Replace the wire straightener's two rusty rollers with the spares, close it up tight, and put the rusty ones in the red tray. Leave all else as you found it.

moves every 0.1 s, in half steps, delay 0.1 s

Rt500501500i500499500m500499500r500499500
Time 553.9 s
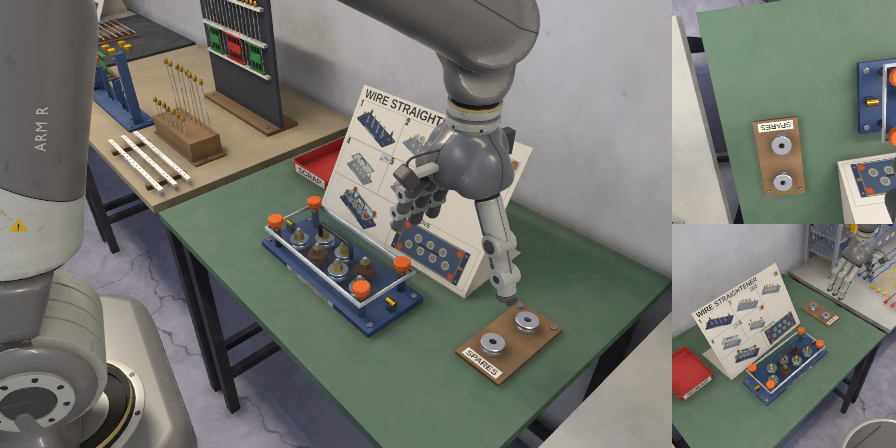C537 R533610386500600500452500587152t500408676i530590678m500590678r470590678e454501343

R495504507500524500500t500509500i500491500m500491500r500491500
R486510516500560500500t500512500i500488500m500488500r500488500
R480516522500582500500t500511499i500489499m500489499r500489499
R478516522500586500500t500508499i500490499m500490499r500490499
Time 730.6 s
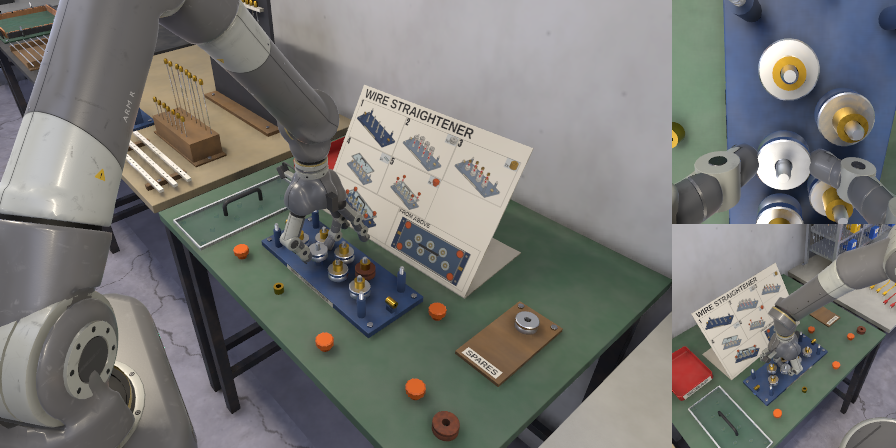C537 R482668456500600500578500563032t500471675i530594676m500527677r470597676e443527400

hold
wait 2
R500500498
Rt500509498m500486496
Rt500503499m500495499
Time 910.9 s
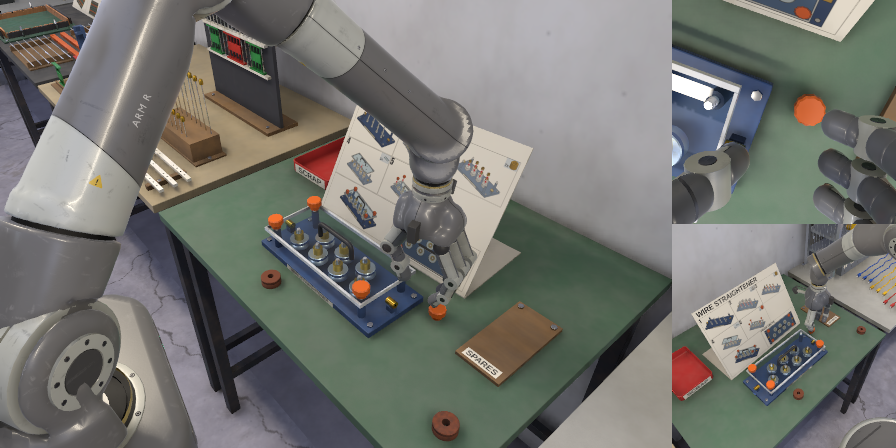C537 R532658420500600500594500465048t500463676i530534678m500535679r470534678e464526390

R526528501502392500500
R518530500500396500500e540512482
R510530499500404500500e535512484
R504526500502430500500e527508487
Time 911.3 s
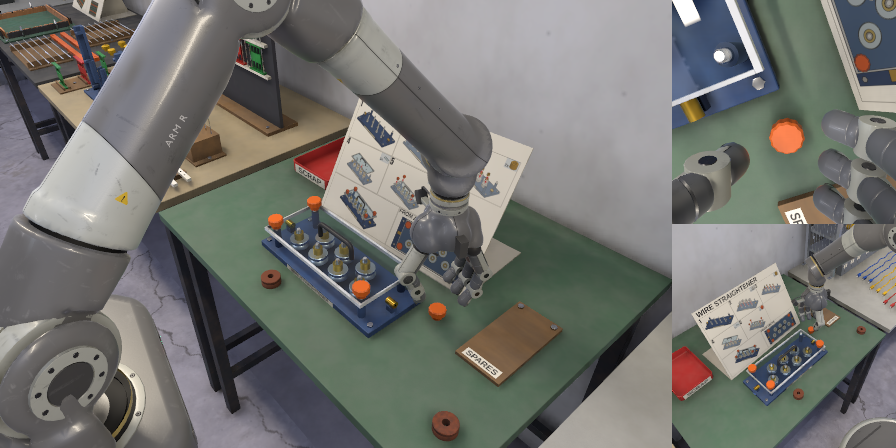C537 R537664420499600499590501544048t500463676i530534678m500535679r470534678e474529386

R502518500502470500500e514506495
R500512498500494500500
hold
hold
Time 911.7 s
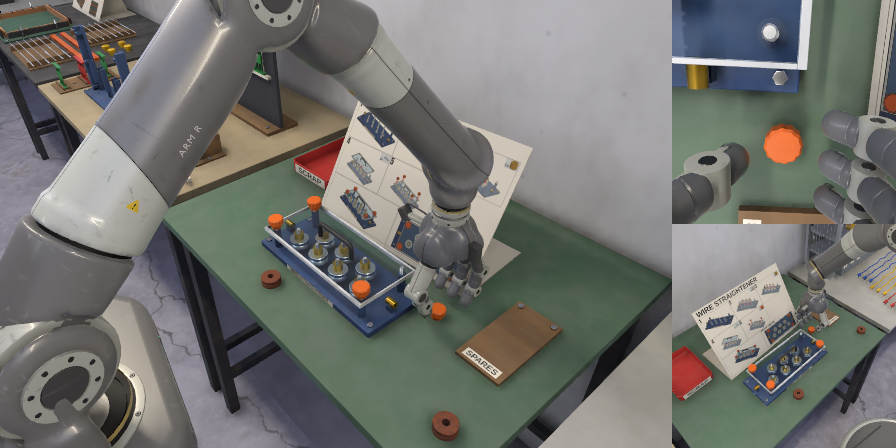C537 R538668420499600500577501563048t500463676i530534678m500535679r470534678e476531385

hold
R498514502t500501500m500498499
R496528502t500505499i500498500m500496499r500498500
R498530500t500503500m500496500r500497500
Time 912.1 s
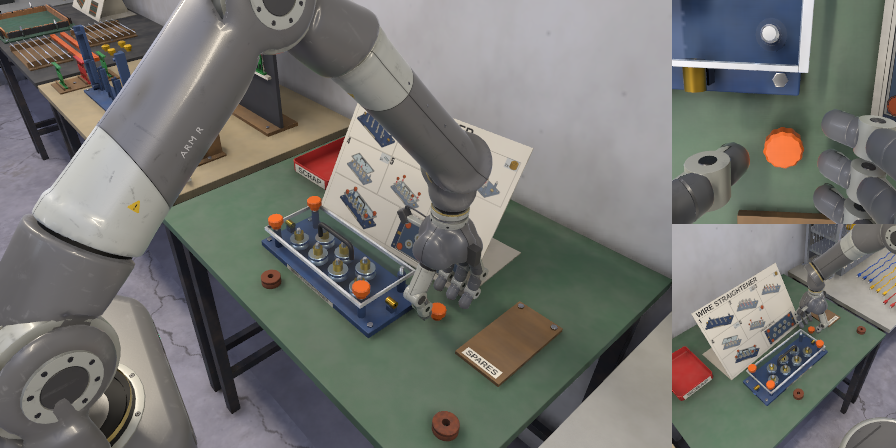C537 R537671420499600500578501563046t500464676i530534678m500533678r470534678e477532386

R500524500t500503499i500499500m500498500r500498500
R500514500t500508498i500496499m500496499r500495499
Rt500502500i500500501m500499500r500499500
Rt500506499i500497500m500496499r500497499
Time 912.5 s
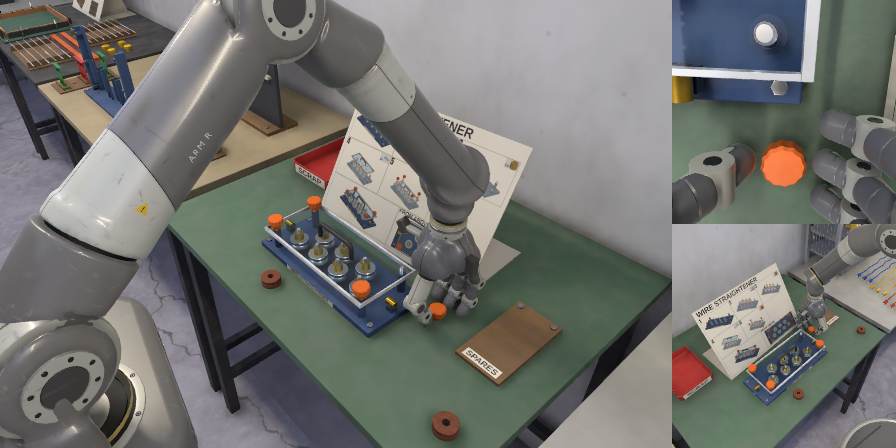C537 R537675420499600500578501563036t500470675i530531677m500530677r470530678e478534387

Rt500497502i500499501m500501501r500501501
Rt500502501i500496500m500497500r500497500
Rt500509501i500489500m500490501r500489501
Rt500501500i500499500m500499500r500499500
Rt500505499i500498500m500498500r500498500
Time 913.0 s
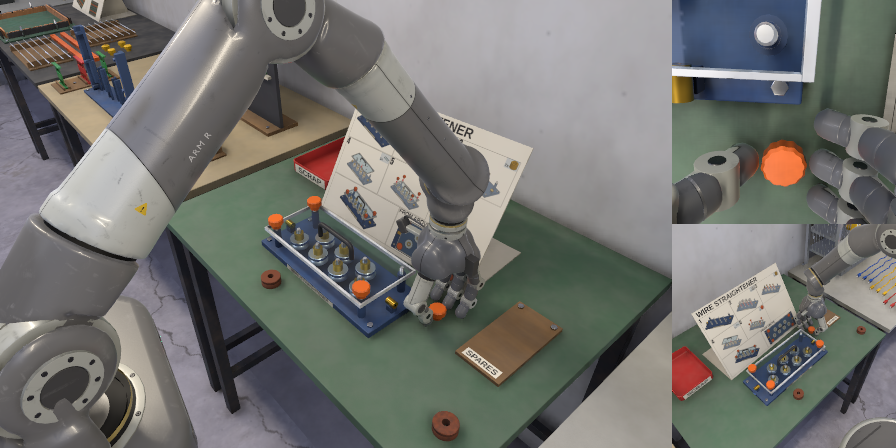C537 R537674420499600500578500563029t500473676i530525678m500525678r470525678e478534387

Rt500507497i500498499m500496498r500499499
Rt500511496i500495498m500494498r500496498
R500496500t500509497m500493498
R500478500t500508498i500496499m500491498r500496499
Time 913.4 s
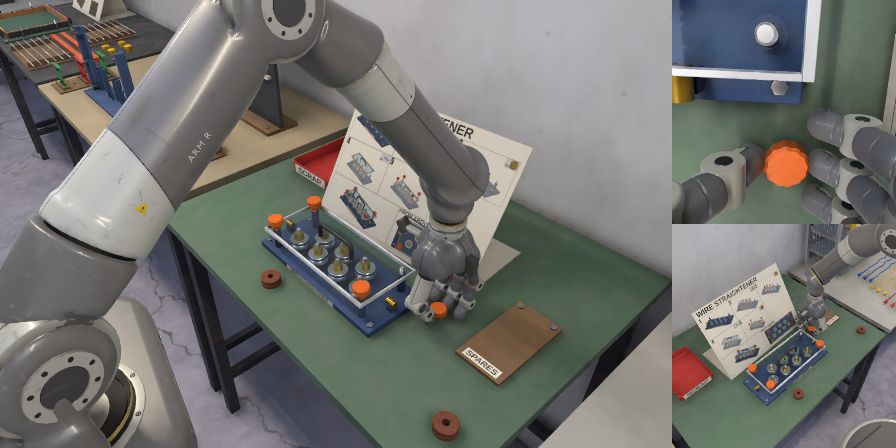C537 R537674420499600500578501563027t500476674i530523677m500527678r470523677e478534387

R500458500m500489497
R500444500
R498442500500494500500t500507498m500488497r500498500
R498454500500464500500i500499500
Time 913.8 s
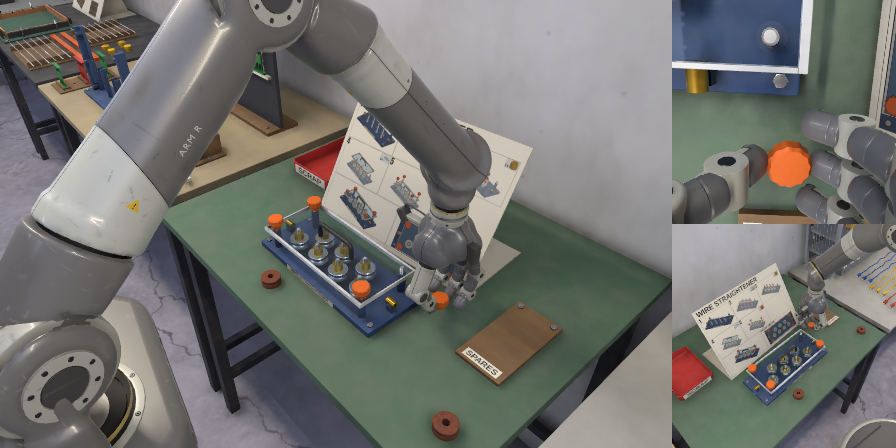C537 R537665420500600500577500563027t500477675i530520676m500528679r470520676e474528383

R496466502500430500500
R495474507500410500500
R489476511498402500500
R484478516498398500500
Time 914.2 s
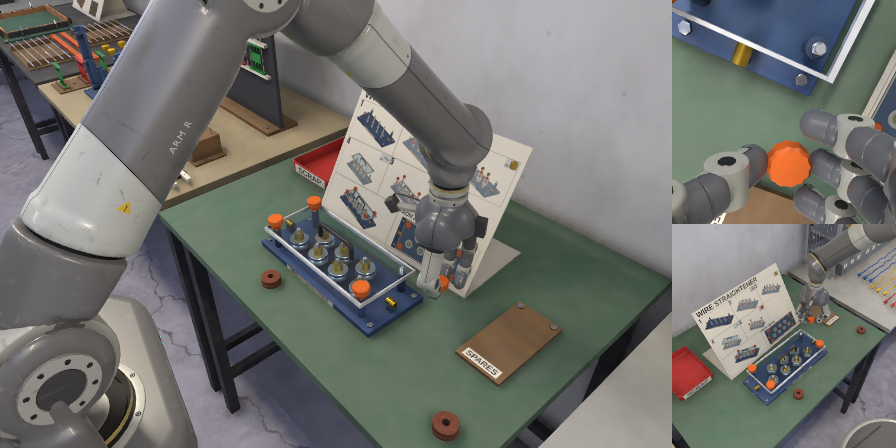C537 R536657421500600500533500594027t500477675i530519676m500528679r470519676e475524377

R480478520500398500500
R474480525500398502500
R471480529500398502500
R469484531500398500500e499494490
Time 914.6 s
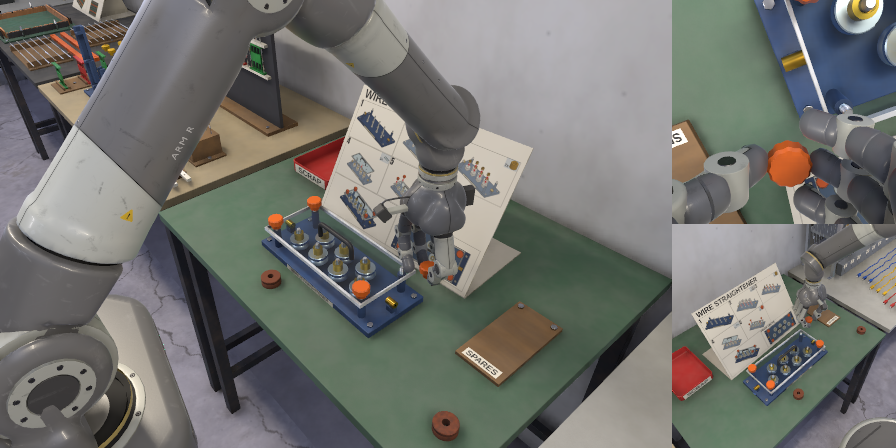C537 R531653426500600500456500590027t500477675i530519676m500527679r470519676e476521372

R469488529500398500500
R473494527500398500500
R480498522500398500500
R484504516500398502500i500499500m500487496
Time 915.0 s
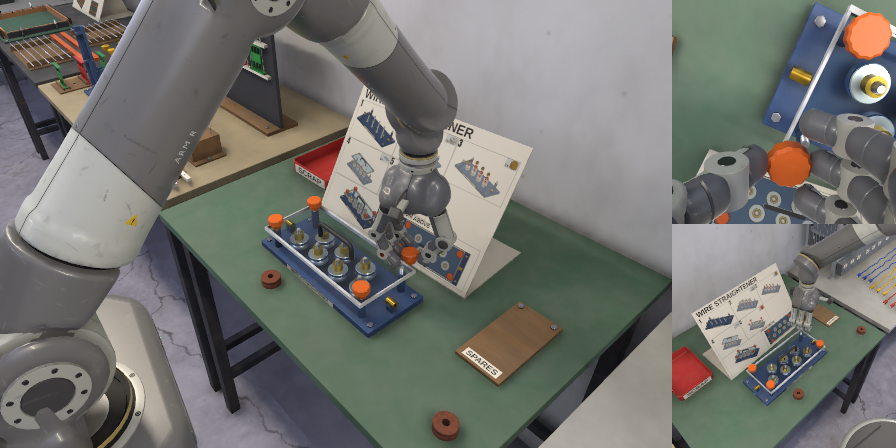C537 R525650432500600500405500532027t500477675i530519676m500527679r470519676e478521369

R487510511500402502500
R493516507500412500500
R496520504502428500500
R496518502502458500500
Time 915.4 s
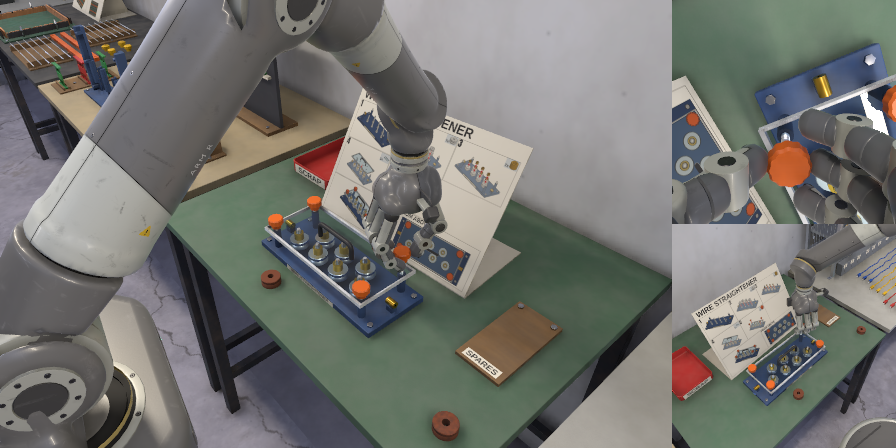C537 R522653435500600500407500462027t500477675i530518676m500527678r470519676e483524367

R500512500500486500500
R500506500
hold
hold
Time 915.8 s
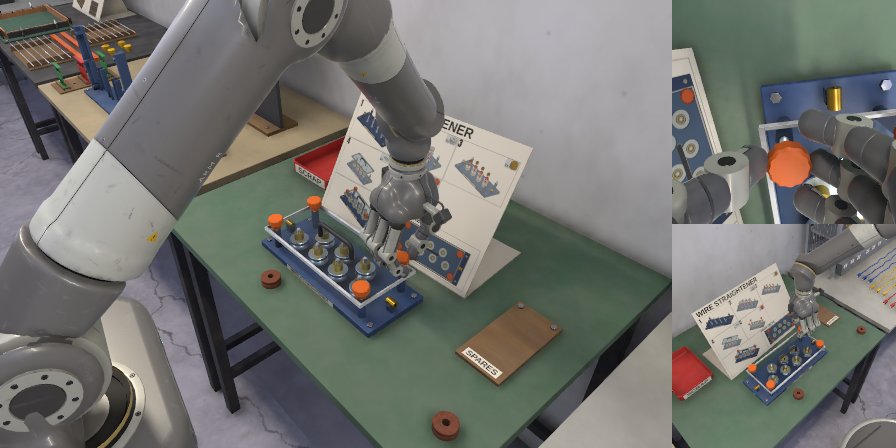C537 R522655435500600500413500451027t500477675i530518676m500527678r470519676e484525367

hold
R500502500
R502506500
R502508498
R500508498
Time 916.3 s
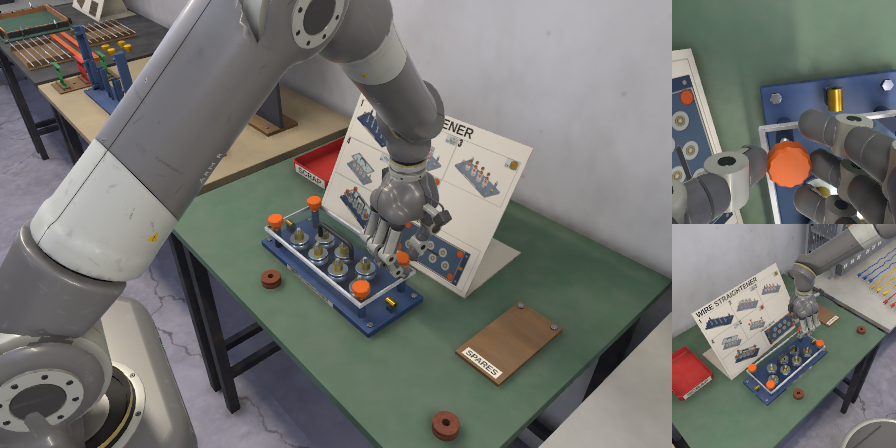C537 R523656435500600500412500452027t500477675i530518676m500527678r470519676e485526368

hold
R498502500500498500500
hold
hold
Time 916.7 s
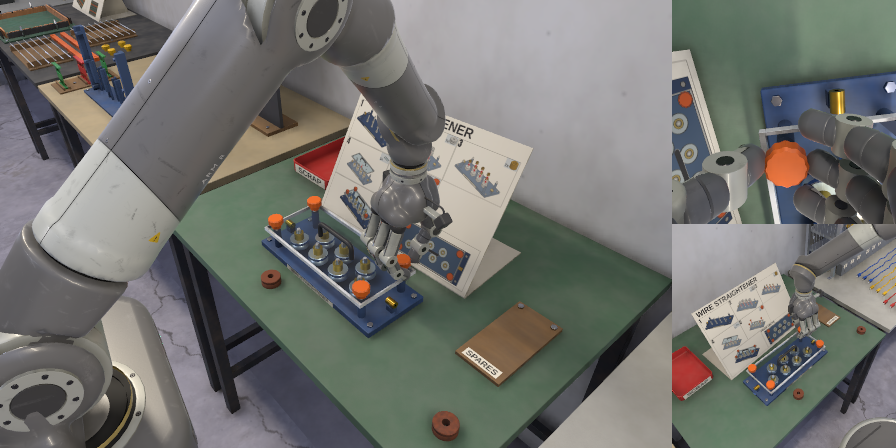C537 R523657435500600500413500451026t500476675i530518676m500526678r470519676e485526368

R498502500500504500500
R498502500500512500500
R498502498500528500500
R498502498500550500500
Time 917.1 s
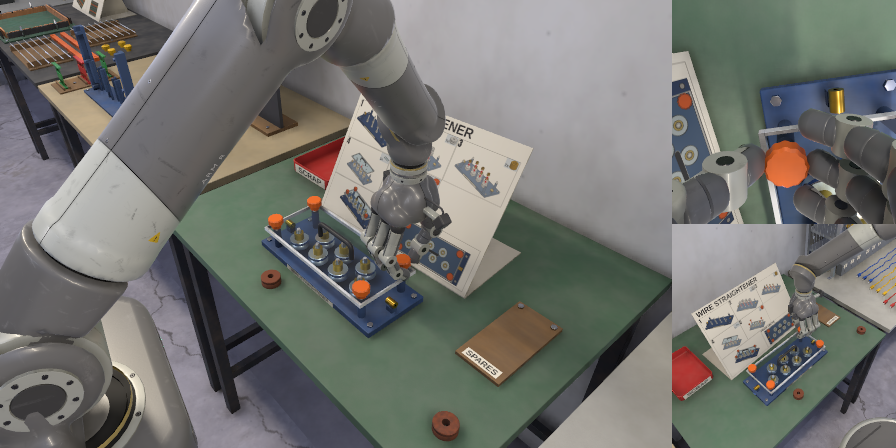C537 R523657435500600500410500457026t500476675i530518676m500525678r470519676e484526368

R498502498500576500500
R498502498500598500500e471490527
R498502498500608498500
R498502498500612498500
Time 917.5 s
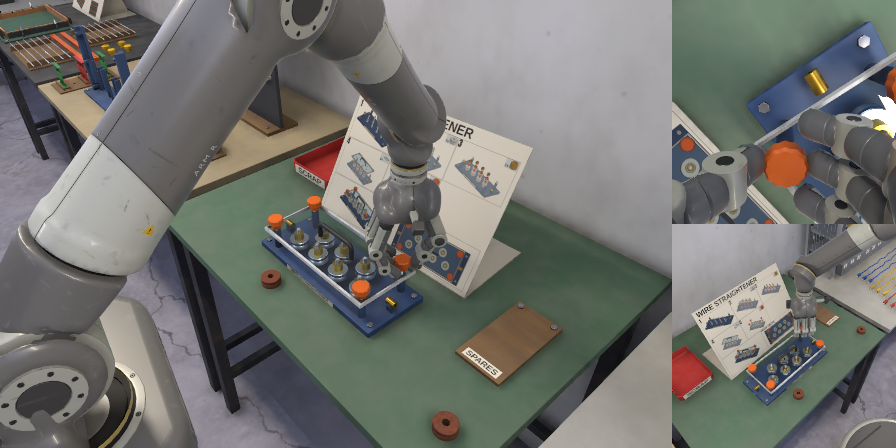C537 R523657434500600500402500517026t500475675i530518676m500525677r470519676e479524373

R498502498500614500500
R498502500500614500500
R498502500498614500500
R498502500500614500500
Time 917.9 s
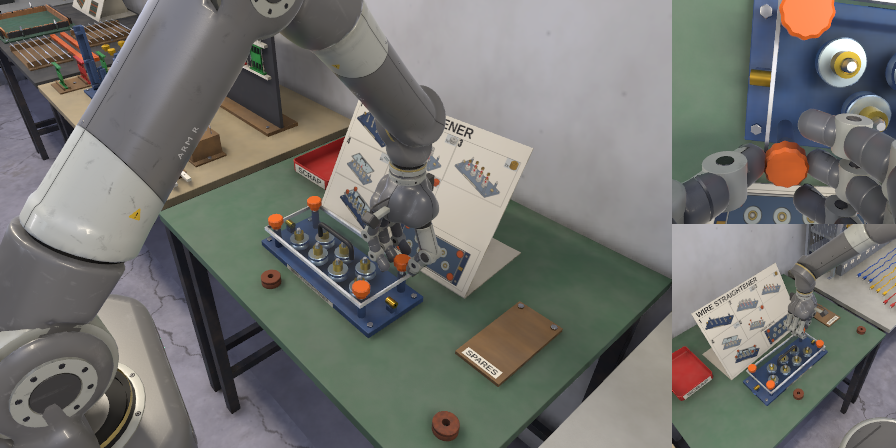C537 R522657434500600500449500586026t500475675i530518676m500525677r470519676e473523378

R498502500500612500500
R498500500500612500500
R498502502498612500500
R498502502498612500500
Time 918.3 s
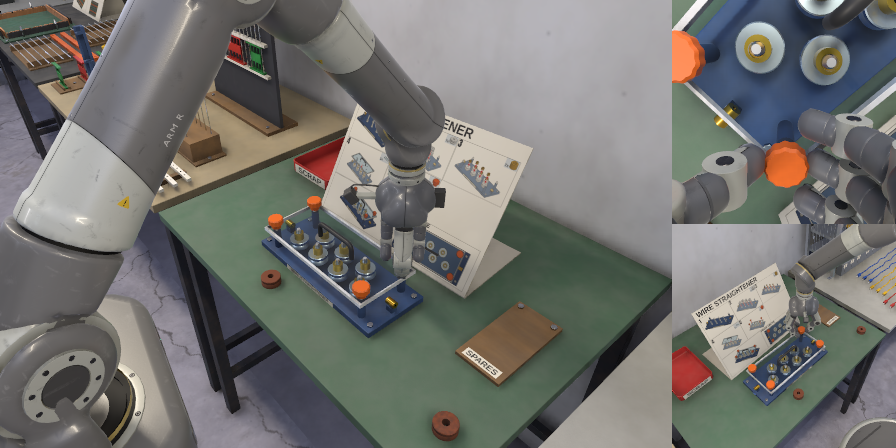C537 R522657434500600500533500594027t500475675i530518676m500525677r470519676e467523384

R500502502500612500500e465508534
R500502502500612500500
R500502502500612500500
R500502502500612500500
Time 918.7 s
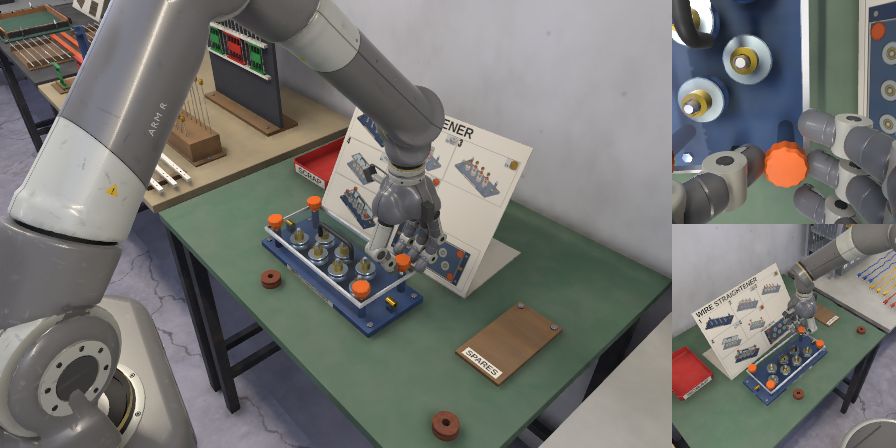C537 R522657435500600500593500536026t500475675i530518676m500525677r470519676e460525391

R500502500498612500500
R502502500498612500500
R502502500500612500500
R502500500500612500500
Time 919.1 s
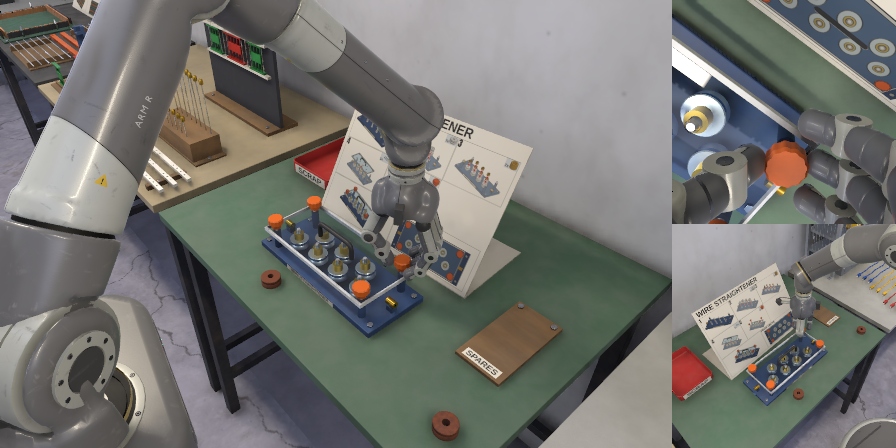C537 R522657435500600500588500453026t500475675i530518676m500525677r470519676e453528398

R502500500500612500500
R502502500500612500500e462530540
R502502498500612500500
R502502498498612500500
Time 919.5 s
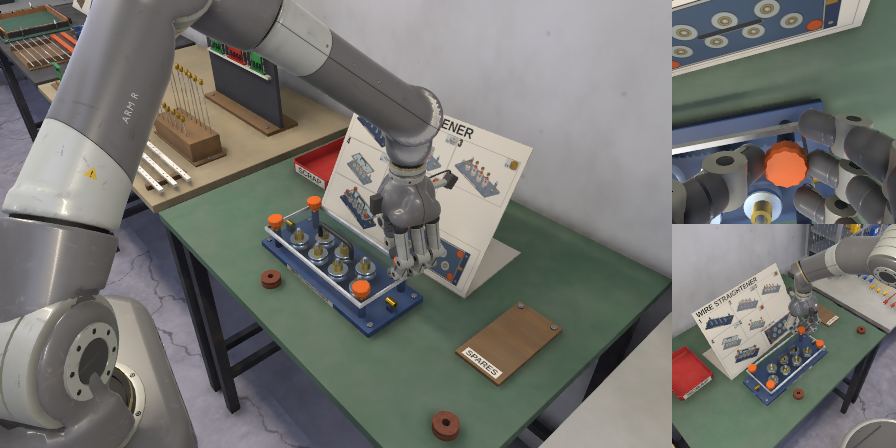C537 R522657435500600500521501402027t500475675i530518676m500525677r470519676e445534406

R502500498498612500500
R502500498500612500500
R500502498500612498500
R500502498500612498500
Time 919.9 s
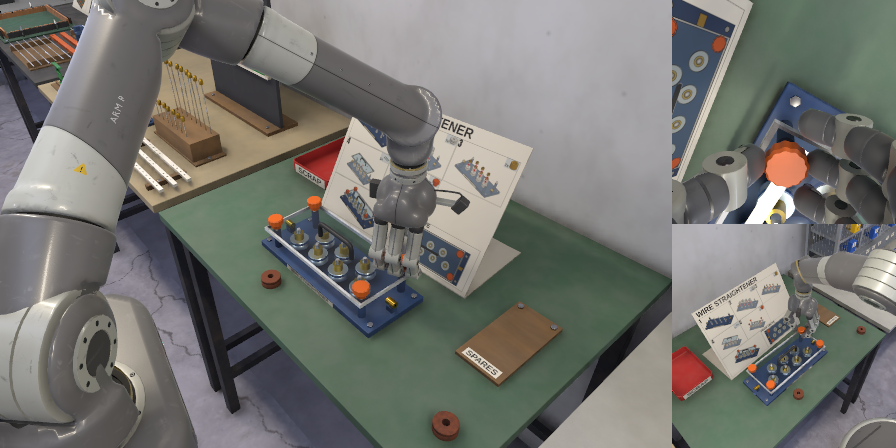C537 R522657435500600500440500420027t500475675i530518676m500525678r470519676e437543413

R500500498500612500500
R500500498500606500500
R500500498500570500500
hold
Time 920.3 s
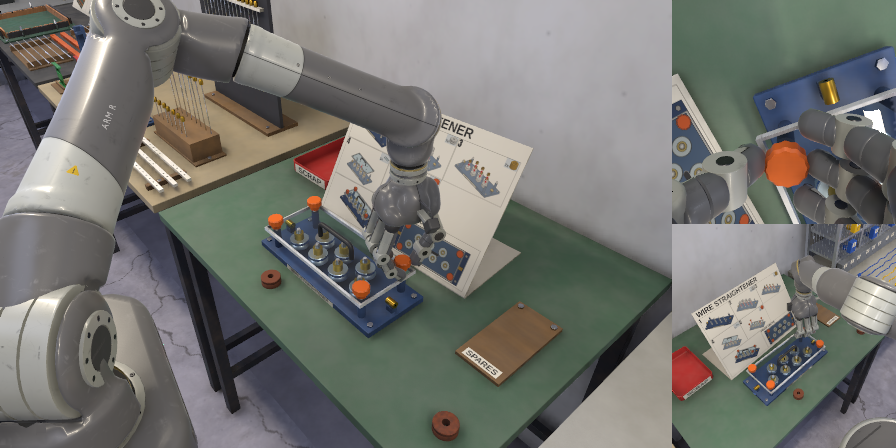C537 R522658435500600500401500488027t500475675i530518676m500526678r470519676e432552418

hold
hold
Rt500505499m500494499
R500500500500498500500t500501500m500499500
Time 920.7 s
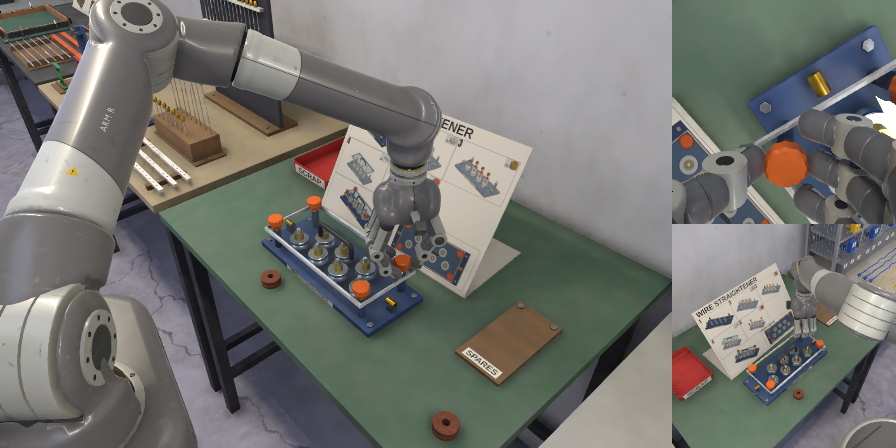C537 R522658435500600500400500492027t500475675i530518676m500526678r470519676e432552418

R500500500500490500500t500499500i500501500m500501500r500501500
R500502500500474500500t500497500i500503500m500503500r500503500
R498502500500438500500t500496500i500505500m500504500r500505500
R498500500500404500500t500494500i500508501m500505500r500508501
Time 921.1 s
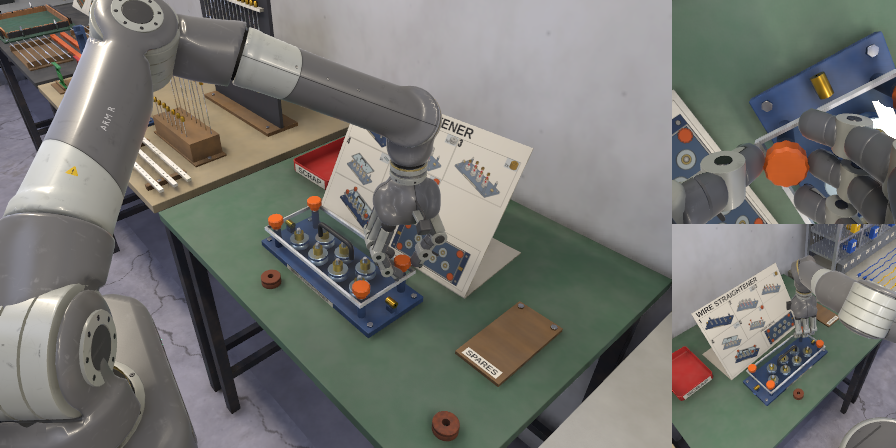C537 R522658435500600500403500477031t500473676i530520676m500528678r470520676e434549417

R498498500500388500500t500494500i500508501m500503500r500508501
R500498500500384500500t500496500i500507501m500501500r500506501
R500498500500384500500i500505501m500499500r500504501
R500498500500386500500
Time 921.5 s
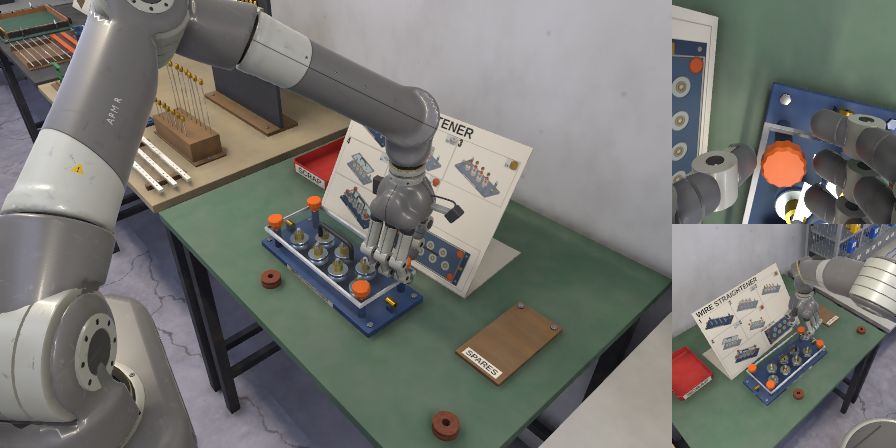C537 R522658435500600500454500411040t500467676i530528677m500531678r470528677e441538410

R500500498500386500500
R500500500500386500500
R500498500500386500500r500501500e531474469
R500498500500386502500
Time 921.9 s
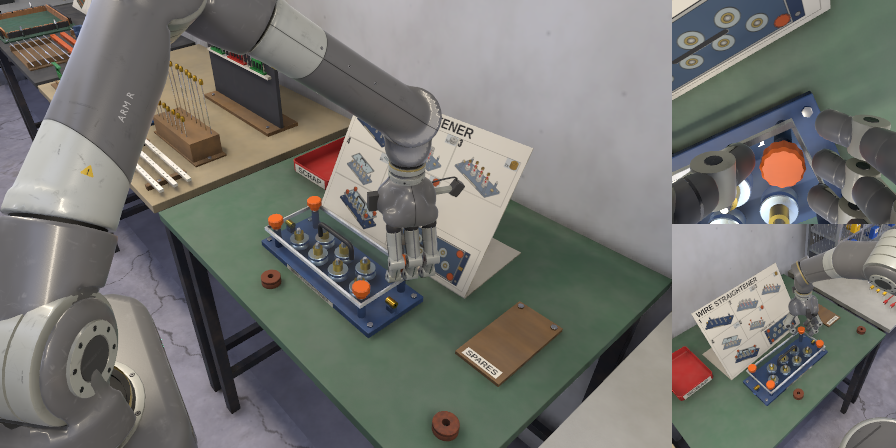C537 R522658435500600500539499408040t500467676i530530678m500530678r470530678e448531402

R498500500500386502500
R500500500502386500500
R500498498502386500500
R500498500500386500500
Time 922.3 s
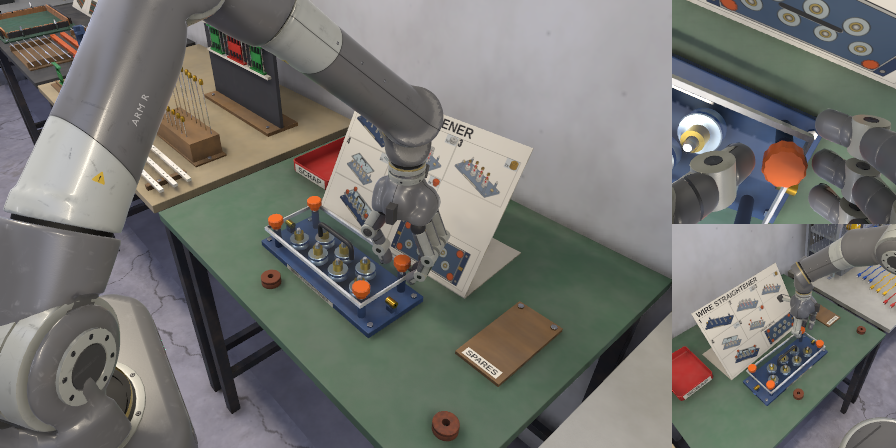C537 R522658435500600500596500472040t500467676i530530678m500530678r470531678e456526394

R500500500498386500500
R500500500500386502500
R500500498500386502500
R502498498500386500500e526494475
